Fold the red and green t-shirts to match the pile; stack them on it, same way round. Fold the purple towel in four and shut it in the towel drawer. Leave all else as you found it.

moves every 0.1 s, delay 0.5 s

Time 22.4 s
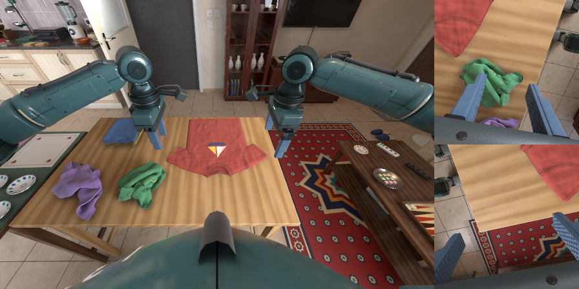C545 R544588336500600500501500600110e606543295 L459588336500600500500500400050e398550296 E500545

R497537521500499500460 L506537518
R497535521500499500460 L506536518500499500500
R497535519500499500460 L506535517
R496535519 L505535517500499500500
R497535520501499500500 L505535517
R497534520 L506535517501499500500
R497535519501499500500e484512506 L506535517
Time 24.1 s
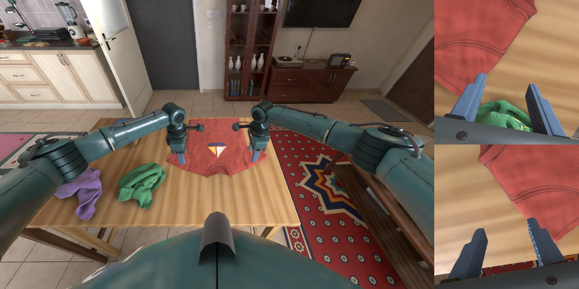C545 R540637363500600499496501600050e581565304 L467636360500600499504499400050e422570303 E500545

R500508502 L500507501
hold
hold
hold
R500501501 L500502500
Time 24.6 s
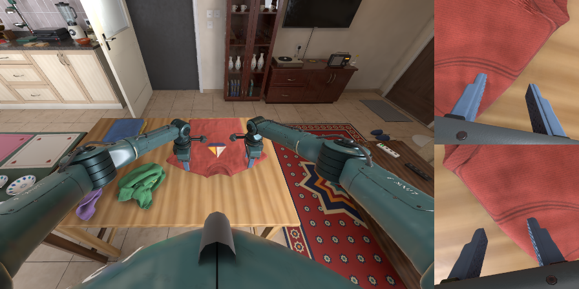C545 R539656368500600500495500600050e565573304 L467656364500600499504499400050e434576302 E500545

R500502500 L500503500
R500503500 L501504500
R500503500 L501503500
R500503500 L500503500
R500504500 L499503500
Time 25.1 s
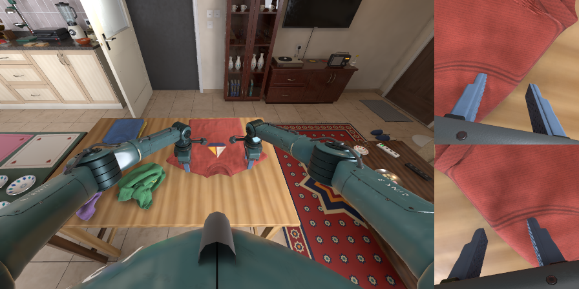C545 R539657369500600500496500600050e565573304 L467656365500600500504500400050e434576302 E500545

R500504500 L500504500
R500503500 L501504500
R500503500 L500504500
R500503500 L499503500
R500503500 L500503500
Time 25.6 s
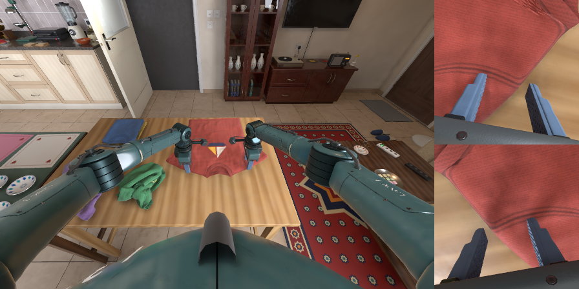C545 R539658369500600500496500600050e564574304 L467658365500600500504500400050e435577302 E500545

R500503501 L501503500
R500504501 L500503500
R500504500500500500497 L500504500
R500504500500500500490
R500504500500500500490
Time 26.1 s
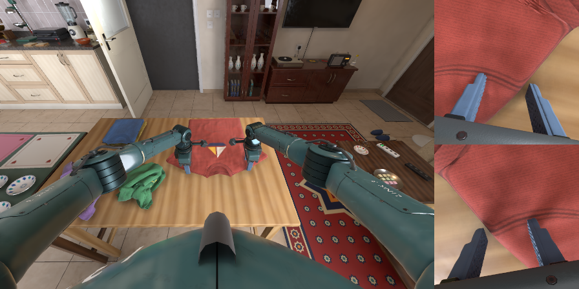C545 R539660369500600500495500600050e562575304 L467660365500600500504500400050e436578302 E500545

R500504499499500500509
hold
hold
hold
hold
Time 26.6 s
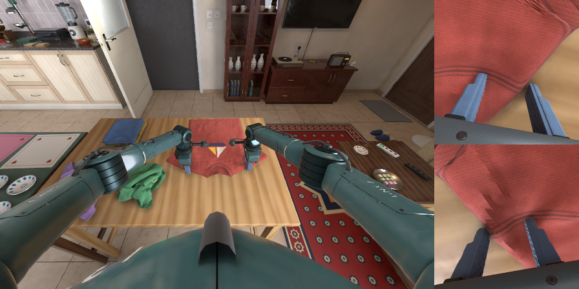C544 R539661370500600501496499600040e560575304 L467661365500600501504501400050e437578303 E500545

hold
R501504499499500500460 L500503499499500500460
R501504499499500500460 L500503499499500500460
R501503498499500500460 L500503499499500500490
R501503497499500500490 L499504499499500500490
R501504497498500500490 L499504498499500500490
R500504498498500500490 L499503499499500500490
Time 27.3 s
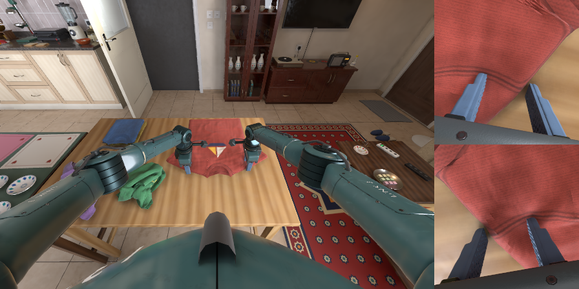C544 R539661370500600501496499600050e559575304 L467660365500600501504501400050e437578303 E500545

R500504499499500500490 L499504499499500500490
R501504498499500500491 L499504499499499500490
R501503498499500500492 L500504499499499500490
R501504498499500500493 L500504498499500500492
L500503498499500500494
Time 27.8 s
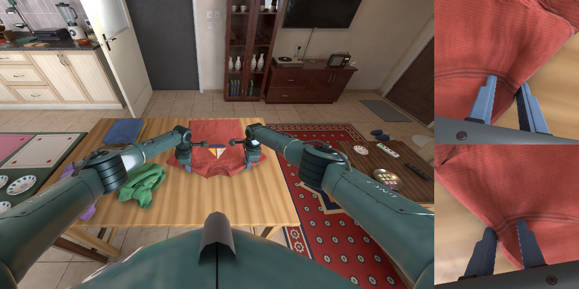C544 R539661370500600501495499600017e559575304 L467660365500600501504501400020e437578302 E500545

L499504499499500500494
hold
hold
hold
L499503499
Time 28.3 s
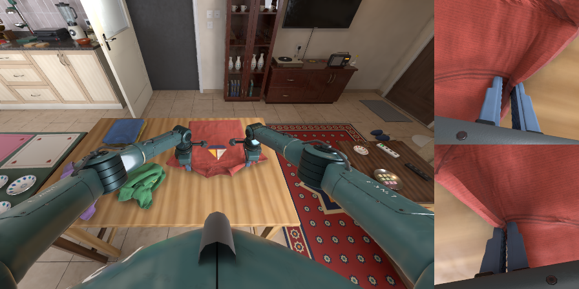C544 R539661370500600501495499600004e560575304 L467660365500600501505501400009e436578302 E500545

hold
L499504499
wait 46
R501491496499500499500 L500491498
R502479494 L500479498
R502470494499500499500 L500470499500500500495
R501468493 L501469497
R501469493499500500500 L500470496
R502473492 L500473494499501501500
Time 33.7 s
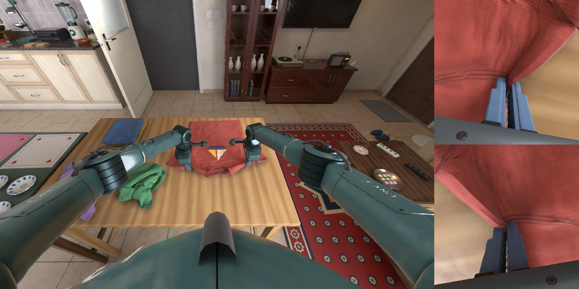C545 R539660369500600500495500600004e562575304 L467659365500600500505500400005e435578302 E500545

R502473491 L501473493
R502473490500501500500 L502473493
R501473490e518486499 L501473493500501499500
R501473491499501500500e515485499 L501473493
R501473491499501500500 L501472493
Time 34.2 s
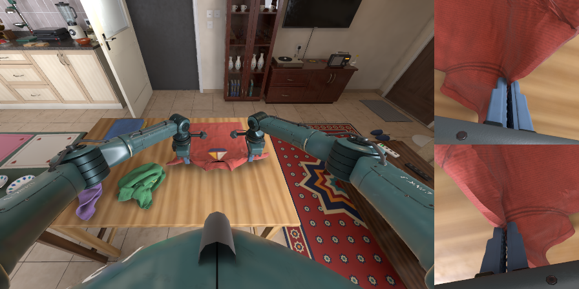C545 R540644365501600499495501600004e577569304 L468644363500600500504500400004e426572303 E500545

R502474491 L501473493499501500500e491486502
R502473491 L501473493
R501473491500501500500 L501473493500501501500
R501473491 L502473493
R502473490 L501473492500501500500
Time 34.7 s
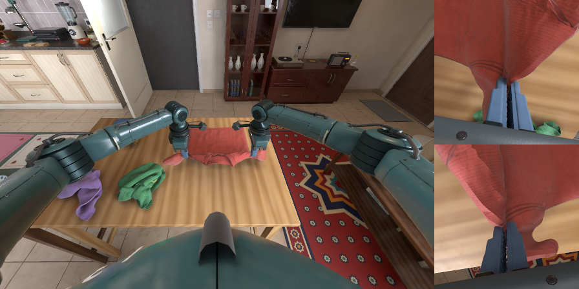C545 R541630361501600499497501600004e586562303 L468629359500600500503500400004e419568303 E500545

R502474486500500500500 L501474488
R501475483502501500500 L501475484502500500500
R501475480502501500500 L501475482503500500500
R502475480502500500500e517487492 L501475481503501500500
R502475480502500500500 L501475481502501500500
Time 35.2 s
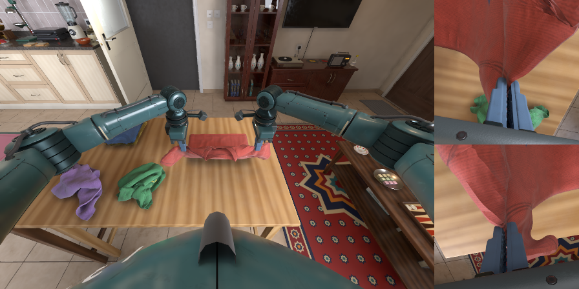C545 R542615356501600500498500600004e593556302 L469615355500600500501500400004e415561303 E500545

R501476480502500500500 L501475481502500500500
R501476480502500500500 L502475482502500500500
R501475481503501500500 L502475482502500500500
R502475481503501500500 L501475482502500500500e492485498
R502475480502500500500 L501475481503501500500e491477498
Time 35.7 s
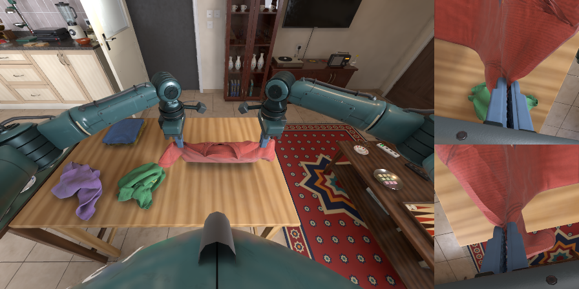C545 R542601346501600504499496600003e601550298 L469601346500600505500505400004e408557301 E500545

R502475480502500500500 L501476481e492479498
R501475480502500500500 L501475481502501500500e494478498
R501475481502500500500 L501474482503500500500e494475498
R501476480502501500500 L501475481503500500500e496476497
R502480477502501500500 L502480477e495477496
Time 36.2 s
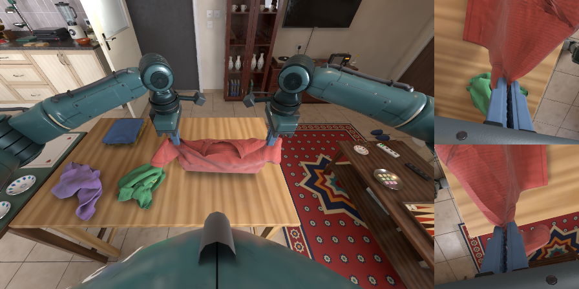C545 R543590337501600509500491600003e606547295 L470589337500600509501509400004e405553300 E500545

R502484474502500500500 L502484474501500500500e494479495
R502487472e508490492 L501487472502500500500
R502487472501500500500e508482490 L501487473
R502487473501500500500e508482490 L501486473501500500500e497483495
R501487473501500500500 L501486473501500501500e498478495
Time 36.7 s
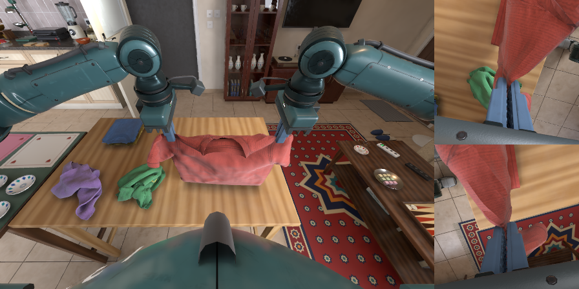C545 R543575325500599514501486599003e611540291 L471575326500599514500514401004e401538298 E500545

R502487472501500500500 L502486472502500501500e499483497
R502487472501500499500 L502487472e500487498
R502486473501500499500 L502487472501500500500
R501486473501500500500e504485492 L501486473501500500500
R502487473501500500500e505480488 L501487473501501500500e501477493
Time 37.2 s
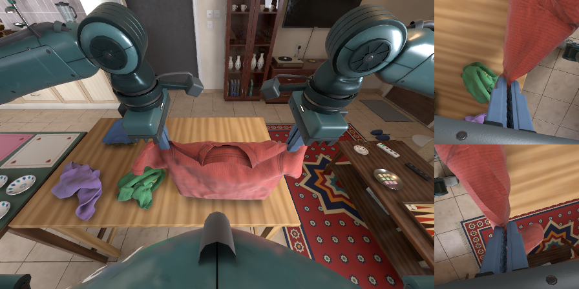C545 R544568311500599517501483599003e615533286 L471568312500599517500517401004e398529296 E500545

R502488474501500500500 L501488474501500500500e500474491
R501492483 L501492483501500500500
R500497494500500500500
L500500501
hold
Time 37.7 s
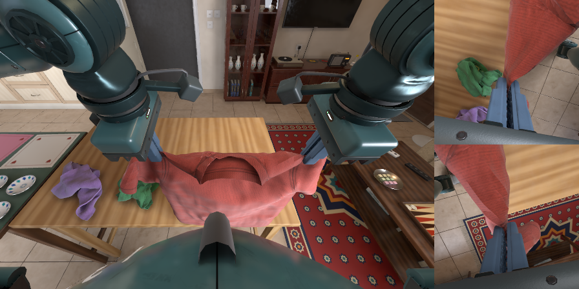C545 R545561297501598519501481598003e617528283 L472561298500598519500519402004e399523295 E500545

hold
hold
hold
hold
hold
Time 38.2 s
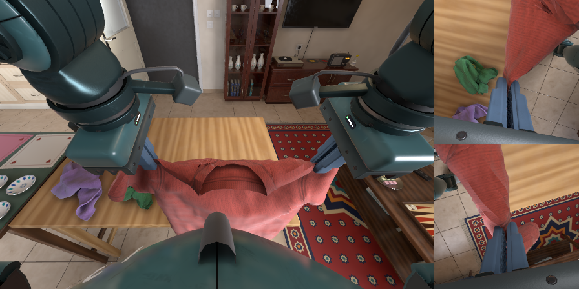C545 R545559292501598520500480598003e617523281 L473559293500598520499520402004e399517293 E500545

R500510501499500500500 L500510501499500500500
R500521502497500500500 L500521502497500500500
R500526503496500500500 L500526502496500500500
R500525503496500500500 L500525502496500500500
R500525502496500501500 L499525502496500500500
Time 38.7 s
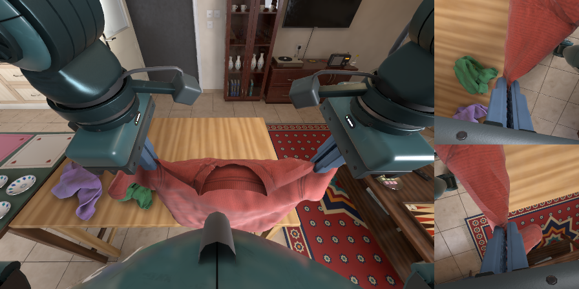C545 R545559292501598520500480598003e617523281 L472559293500598520499520402004e399517293 E500545

R501525502496500501500 L499525502496500500500
R501525502496500500500 L500525502496500500500
R500525503496500500500 L500525502497500500500
R500524505497499500500 L500524504497500499500
R500523506497500500500 L500524506497500500500
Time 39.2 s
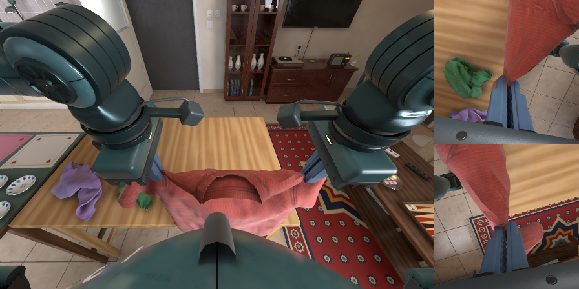C545 R545571293500599513501487599003e619531282 L472571294500599514500514401004e398525295 E500545

R500523507497500500500 L500524508497500500500
R500523508497500500500 L500523508497500500500e498510500
R500523508498500500500e500508501 L499523508497500500500
R500523508498500500500 L500523507498500500500
R499522507497500500500 L500523507498500500500
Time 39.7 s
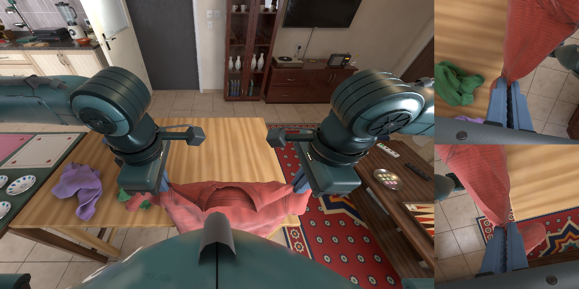C545 R545584295500600507500493600003e619538282 L472584295500600507500507400004e397533296 E500545

R499522508497500500500 L500522509497500500500
R500522512 L500522513
R500521517 L500521516
R500521519 L500521519
R500521519 L500521519
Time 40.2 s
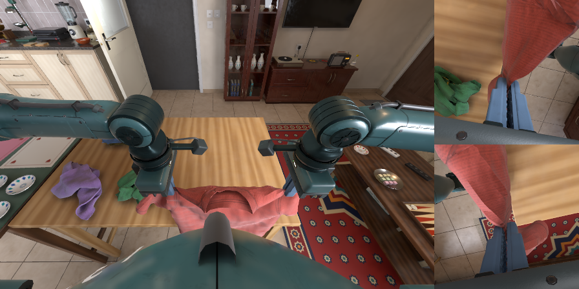C545 R545595299500600502500498600003e619542282 L472595299500600503500503400004e397538296 E500545

R500521519 L500521519
R500521519 L500521519
R500521519 L500521519
R500520520 L500521519
R500520519500500501500 L500521519
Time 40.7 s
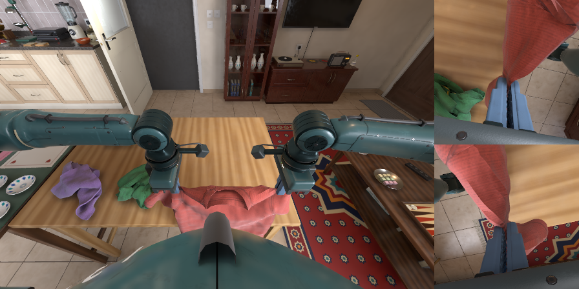C545 R545608307500600500500500600003e617549285 L472608308500600500500500400004e398546297 E500545

R500520519 L500520519
R500518521e491504507 L500517521
R500515523 L500515523
R500514524 L500514524
R500514524 L500514523
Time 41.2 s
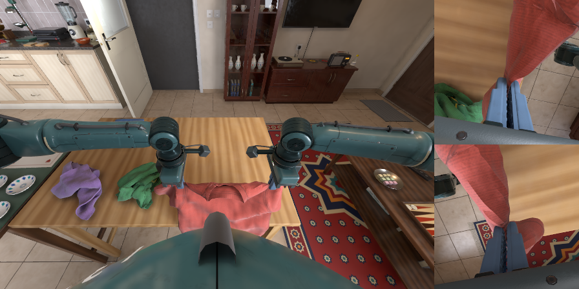C545 R545619317500600499500501600003e613553287 L472619318500600500500500400004e401551298 E500545

R499513524 L500513523
R500513524 L500514524
R500514524 L500514524e511504505
R500514524501500500500 L500513524e513503506
R500514523 L500513524
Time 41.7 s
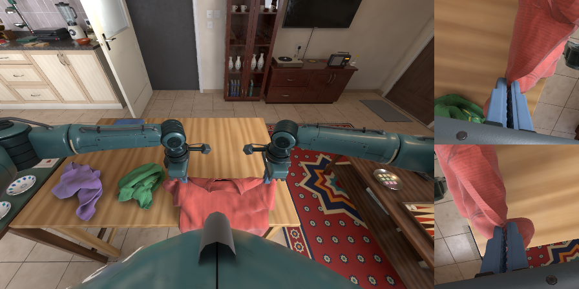C545 R545629329500600499500501600003e608557291 L472628329500600500500500400004e406556300 E500545

R500513524 L500514523
R500512524 L500512523
R500510524 L500510523
R500509524 L500510524
R500509524 L500510524
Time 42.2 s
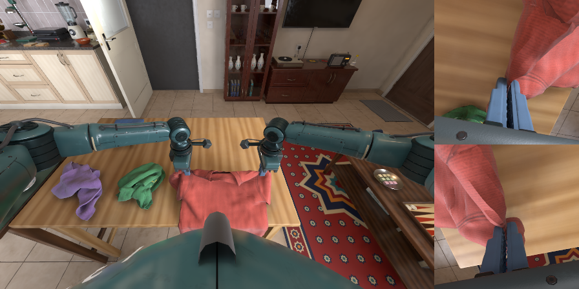C545 R545636342500600500500500600003e601561295 L472636342500600500500500400004e412558303 E500545

R500509524 L500510523
R500509522 L500509522
R500506514 L501505514
R500502505
L500500500
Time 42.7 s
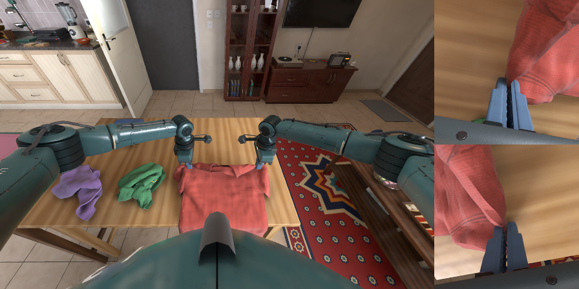C545 R546642354500600499500501600004e592564300 L472642355500600500500500400004e421562305 E500545

hold
hold
hold
hold
hold
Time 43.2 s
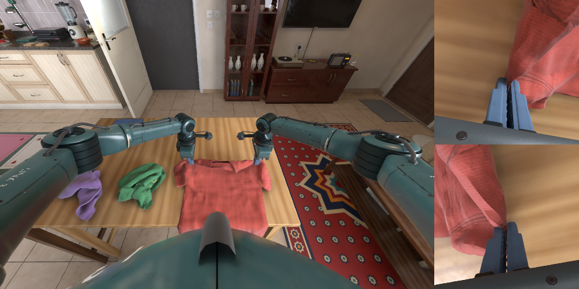C545 R545644360500600500500500600003e587566302 L473644360500600500500500400004e427564306 E500545

hold
hold
hold
hold
hold
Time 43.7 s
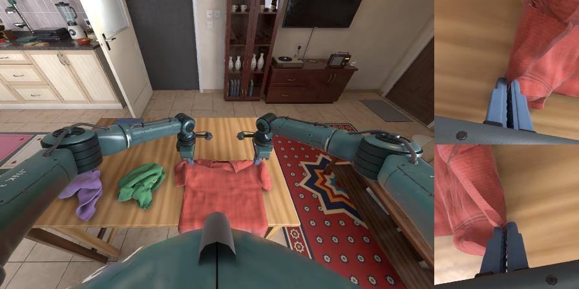C545 R546644360500600500500500600003e587565302 L473644361500600500500500400004e427564306 E500545

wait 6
R500500498 L500500498 B501500500
R499500496 L499500496 B503499500
R499500494e504496500 L498500494 B506499500
R499501492 L498500492 B508498500
R498500491 L498500490 B510498500
R498500488 L497500488 B512498500
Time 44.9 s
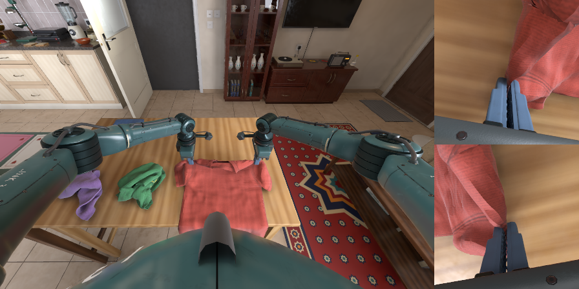C545 R545644360500600500500500600003e587565302 L473644360500600500500500400004e426564306 E500545

R498500486 L497500487e489496498 B513498499
R497501486 L497501486 B514497499
R497500485 L497500485 B515497500
R497500484 L497500485 B516497500
R497500484 L496500484 B516497500
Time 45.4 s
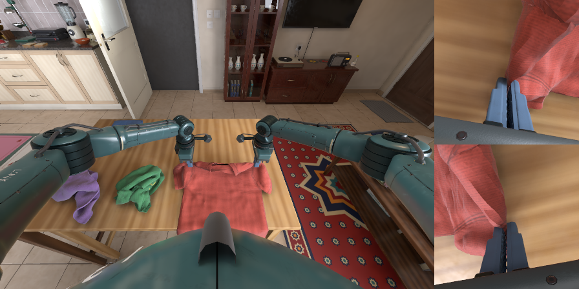C545 R544644355500600500500500600003e590564301 L472644356500600501500501400004e422564305 E500545

R496500484 L496500484 B516497499
R497500484 L497500484 B516497499
R497500484 L497500484 B515497500
R497500485 L497500485 B514497500
R498500486 L497500486 B513497500
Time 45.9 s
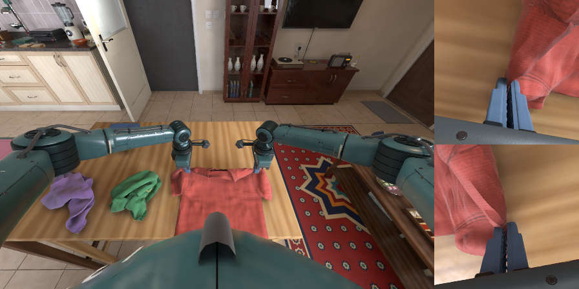C545 R543644347500600500500500600003e595564298 L470644348500600500500500400004e415563303 E500545

R498500488 L498500488 B512498499
R498501490 L498500490 B510498500
R498500491 L498500492 B509498500
R499500493 L498500493 B507499500
R500500496 L499500495 B505499500
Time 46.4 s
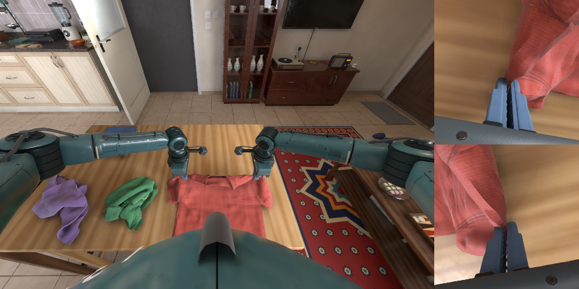C545 R541644339500600500500500600003e598565296 L468644339500600500500500400004e410562300 E500545

R499500498
hold
hold
R500500500
hold
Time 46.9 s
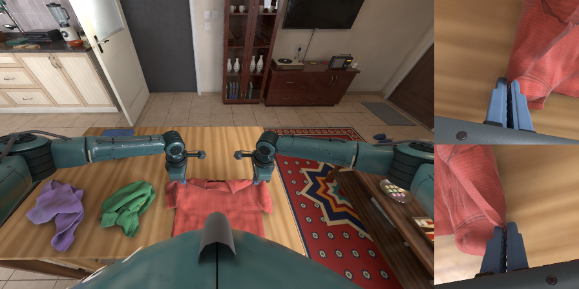C545 R540644335500600500500500600003e599565295 L467644336500600500500500400004e407562299 E500545

hold
R500499500e501502500 L500499500e499502500
Re502504500 Le498504500
Re503505500 Le497505500
Re503506500 Le497506500
Re503508500 Le497507500
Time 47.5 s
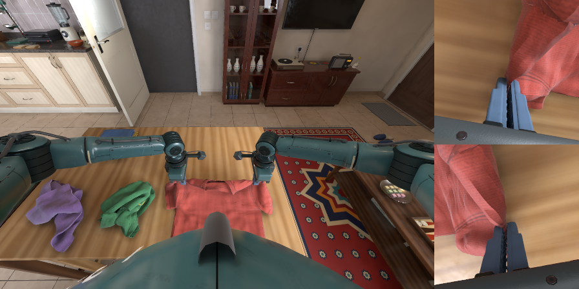C545 R540644335500600500500500600003e599565295 L467644335500600500500500400004e407562299 E500545

Re504509500 L500499500e496508501
R501499500e504510501 Le496509501
Re504511500 Le496510500
Re503510500 Le497510500
Re503510501 Le497510500
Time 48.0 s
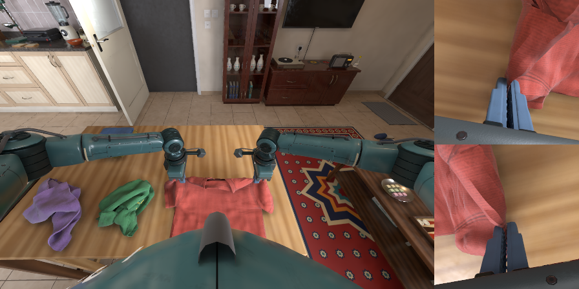C545 R540639335500600500500500600003e601564295 L467639335500600500500500400004e406561299 E500545

Re503512501 Le497511500
R500500500e503513500 Le497512500
Re502512500 Le497511500
Re502510501 Le498510500
Re502511501 L500500500e498511500
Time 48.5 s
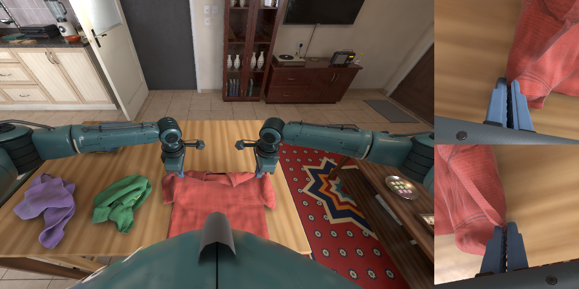C545 R540629335500600500500500600003e603559295 L467629335500600500500500400004e404556299 E500545

Re502513501 Le498513500
R500500500e501513500 Le498512500
Re501510500 Le499510500
Re501508501 L500500500e499507500
R500501500 Le499506500
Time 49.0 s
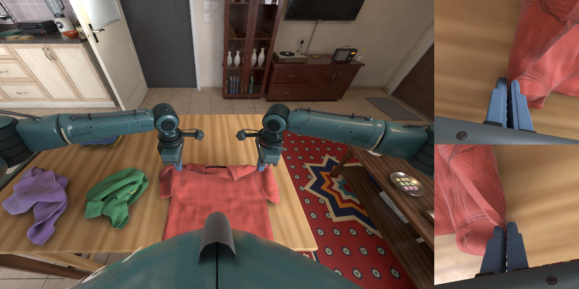C545 R540618335500600500500500600003e604554296 L467618335500600500500500400004e402551299 E500545

L500501499
R501501500e500503500 Le500503500
R501502499
hold
hold
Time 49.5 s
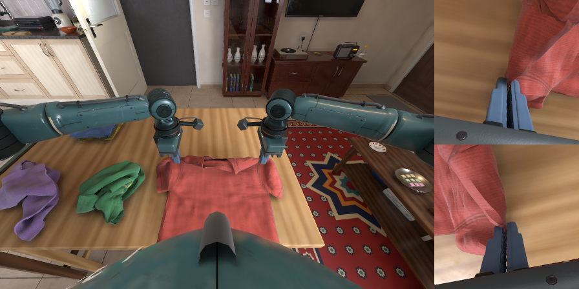C545 R540608335499600500500500600003e604549296 L467608335500600500500500400004e402546299 E500545

hold
hold
hold
hold
Le501494501
